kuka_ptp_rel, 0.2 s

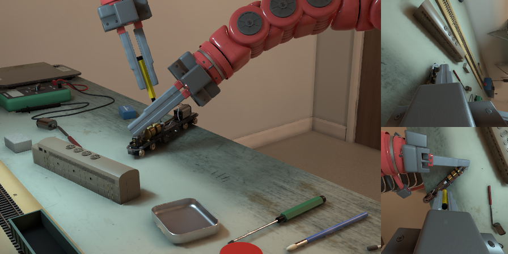R joints -1 34 14 -13 4 -22 -96, 592 -252 953, -15 26 -95, 91 -35 -24, 10. L joints -28 9 -10 15 -48 -13 110, 654 -185 899, 79 -22 -57, 43 -45 78, 0. Torso joints 829. Camera 991 447 1140, -54 -78 -32, -82 58 -3

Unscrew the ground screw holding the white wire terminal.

R: PTP_REL {A1 -0.10, A2 0.16, A3 0.35, A4 -0.30, A5 0.03, A6 0.28, A7 1.19}
R: GRIP(0.5)
